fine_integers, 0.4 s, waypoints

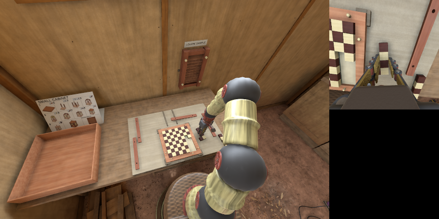R 497 -220 45, 0 -1 -100, 26 -96 1, 26. Base. Camera 54 175 970, 62 -11 -77, -18 -98 0
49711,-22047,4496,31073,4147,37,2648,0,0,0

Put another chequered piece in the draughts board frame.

48904,-20885,8496,31164,4157,-16,1772,15,-99,0
